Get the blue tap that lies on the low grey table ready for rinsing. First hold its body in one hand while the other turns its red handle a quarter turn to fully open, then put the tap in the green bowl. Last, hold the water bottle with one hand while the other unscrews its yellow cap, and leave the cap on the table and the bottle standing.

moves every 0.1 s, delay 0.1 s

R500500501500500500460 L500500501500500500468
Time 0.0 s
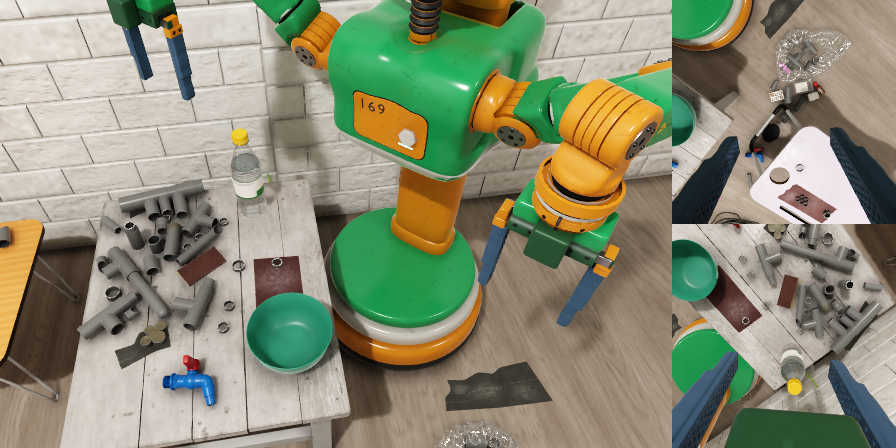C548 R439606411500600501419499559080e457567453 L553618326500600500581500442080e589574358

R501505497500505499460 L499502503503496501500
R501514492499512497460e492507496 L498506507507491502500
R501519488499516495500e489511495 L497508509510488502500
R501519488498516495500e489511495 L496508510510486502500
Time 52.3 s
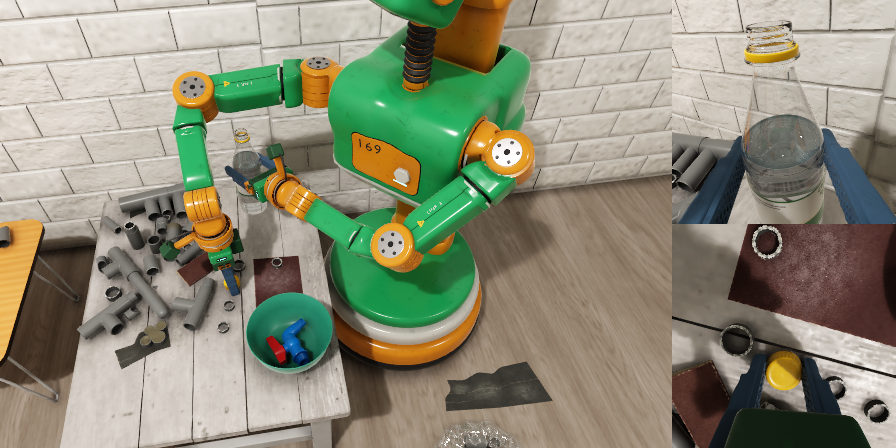C548 R450709394505600502533500406031e440630439 L450682452440527575578500562059e526660377

R500500501500500500514 L501499500500500500521
hold
hold
L501500500
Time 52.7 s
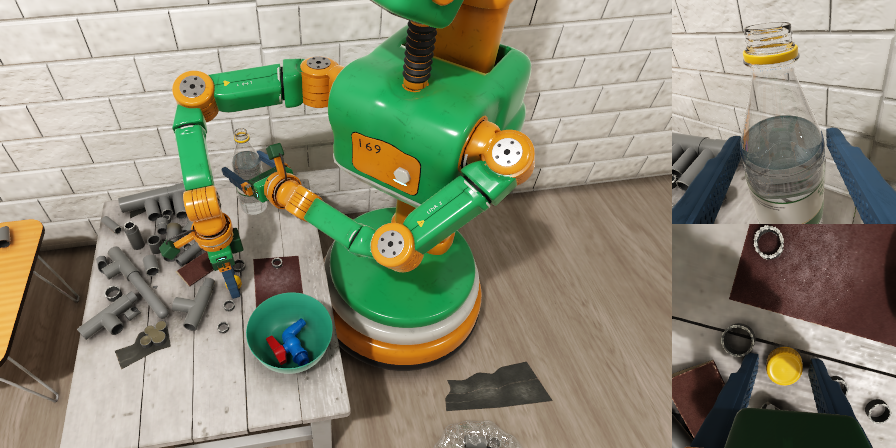C548 R450709394505600502533500406045e440630439 L450681452440527575578500562080e526660377

R501499500 L502500500
R500492500 L510497489
R500482500500500500516 L521492475
R500472499 L528489468
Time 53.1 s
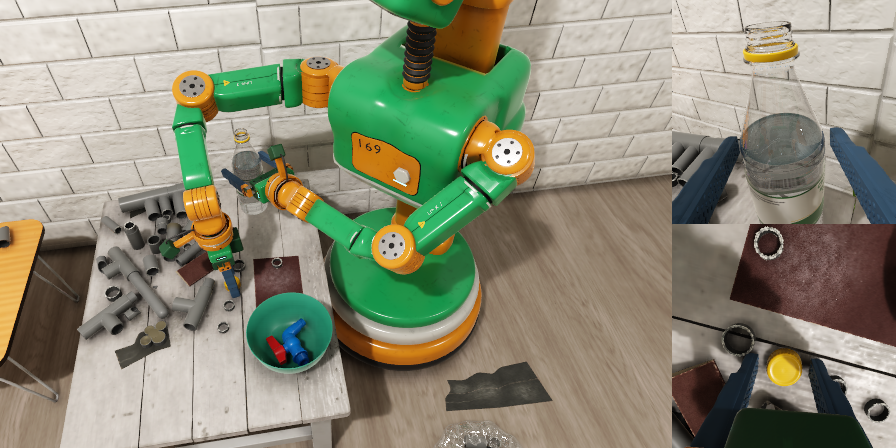C548 R450708394505600502533500406045e440629439 L451681450440527575578500563080e527659374

R499464498 L529487468
R499461499 L527485470e524490468
R499462499 L525486474
R499474499 L517490484
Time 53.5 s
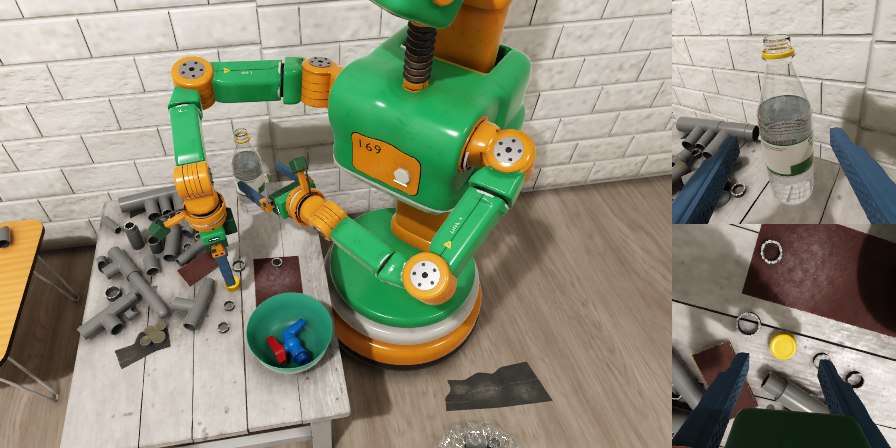C548 R449693394505600502533500406061e440623442 L463676435439527575578500563080e538657359

R500489500 L508495495
hold
R501500500
hold
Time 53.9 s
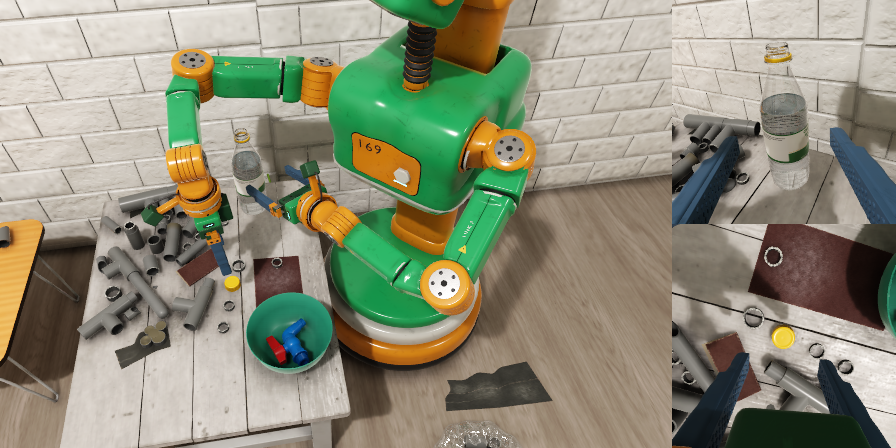C548 R449687393505600502534500406061e440621442 L467673431440527575578500563080e542655354

hold
hold
hold
hold
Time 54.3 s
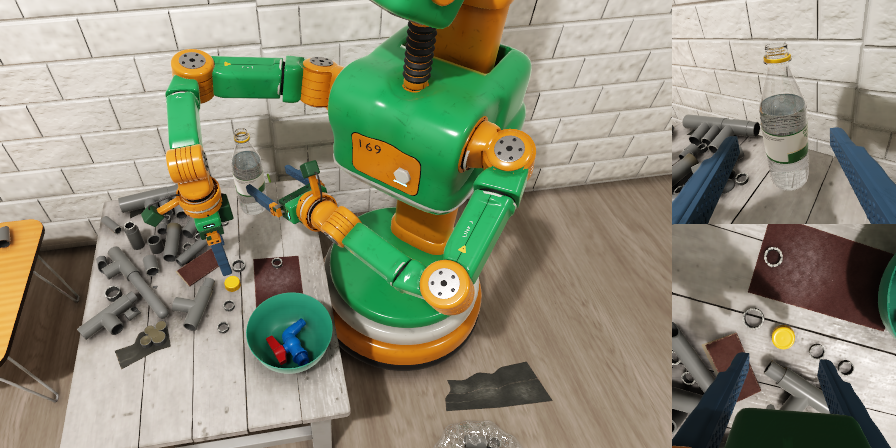C548 R449687393505600503534501406061e440621442 L467673431440527575578500562080e542655354

hold
hold
hold
hold
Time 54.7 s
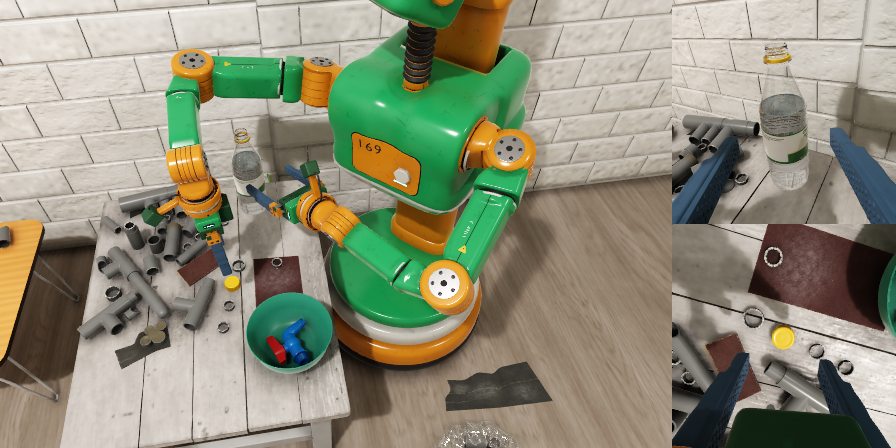C548 R449687393505600503534501406061e440621442 L467673431440527575578500562080e542655354

done
